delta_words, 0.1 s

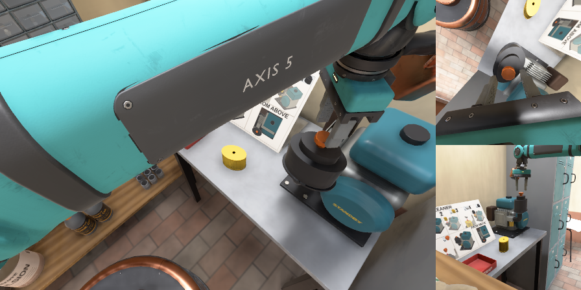R 168 301 247, 0 100 0, 2 0 100, 47. Camera 1363, -7 80 59, 100 8 0

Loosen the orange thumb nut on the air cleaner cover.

R down 22 tipaway 0 close 4
